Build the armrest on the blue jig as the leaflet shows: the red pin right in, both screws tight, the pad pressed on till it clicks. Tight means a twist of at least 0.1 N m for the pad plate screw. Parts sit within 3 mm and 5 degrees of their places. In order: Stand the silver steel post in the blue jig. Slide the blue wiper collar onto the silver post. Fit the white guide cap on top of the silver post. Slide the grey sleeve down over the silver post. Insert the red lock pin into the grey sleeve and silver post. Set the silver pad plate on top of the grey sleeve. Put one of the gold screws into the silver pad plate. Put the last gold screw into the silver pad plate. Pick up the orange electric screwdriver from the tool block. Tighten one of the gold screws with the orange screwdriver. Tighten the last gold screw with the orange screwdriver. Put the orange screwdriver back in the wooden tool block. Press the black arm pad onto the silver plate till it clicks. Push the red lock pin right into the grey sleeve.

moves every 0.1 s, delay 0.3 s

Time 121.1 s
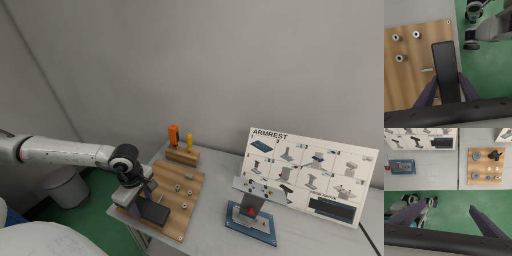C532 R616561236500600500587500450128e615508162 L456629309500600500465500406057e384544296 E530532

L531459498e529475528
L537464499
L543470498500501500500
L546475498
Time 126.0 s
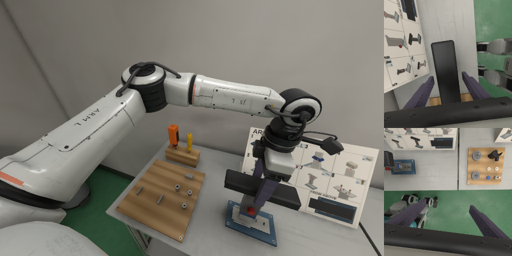C532 R616560236500600500587500450128e615508162 L551594304500600500465500407082e477519316 E530532

L500535500
L501531500
L501521503
L502511505
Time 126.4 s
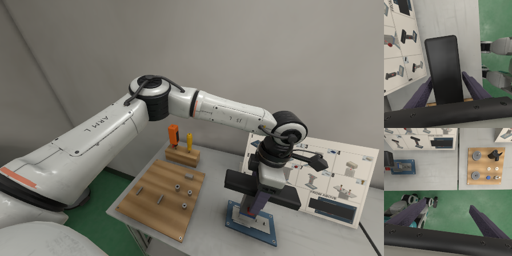C532 R616560236500600500587500450128e615508162 L551607304500600500465500406082e478525317 E530532

L502504506
L502501505
hold
hold
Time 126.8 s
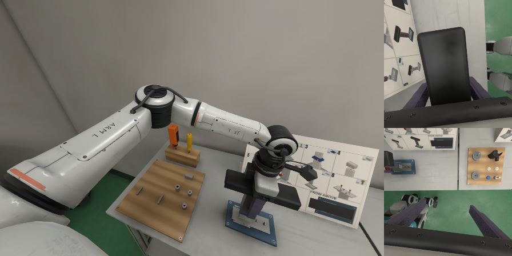C532 R616560236500600500587500450128e615508162 L552615306500600500465500407082e480531318 E530532

hold
L499500498
L498498495
L499489496
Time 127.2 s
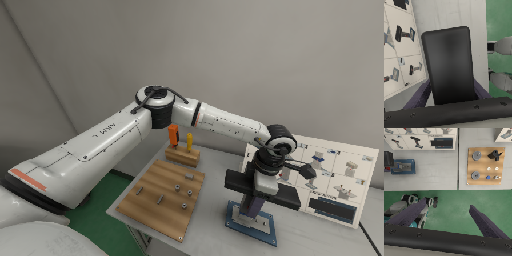C532 R616560236500600500587500450128e615508162 L552615307500600500464500407082e480531318 E530532

L500480499
L500474500e497484498
L500473500e498483497
L500472500
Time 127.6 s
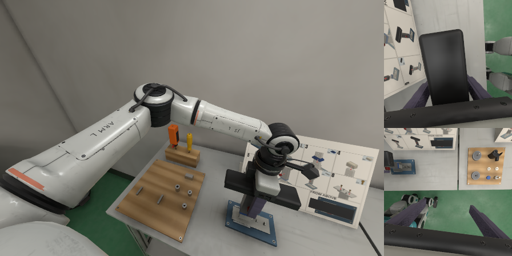C532 R616560236500600500587500450128e615508162 L552612305500600500465500406082e479530318 E530532

L500472500
L500472500
L500472501
L500472500
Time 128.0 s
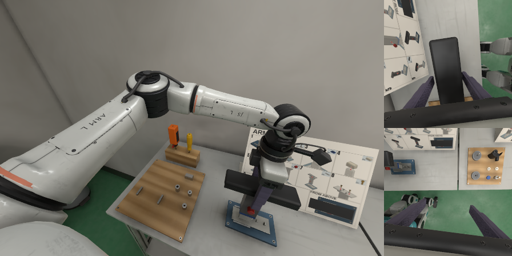C532 R616560236500600500587500450128e615508162 L552600305500600500464500407082e478523317 E530532

L498472500
L488474501
L476477503
L463483504
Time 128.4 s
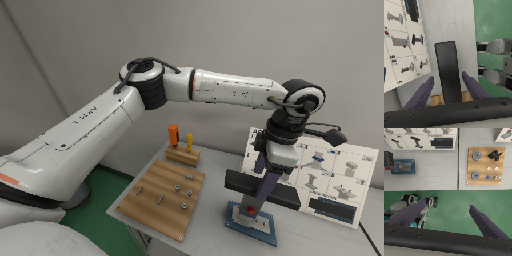C532 R616560236500600500587500450128e615508162 L552587305500600500464500407082e477518316 E530532

L453489504
L449493505
L452494505e454497505
L462495504499500501500e464497501
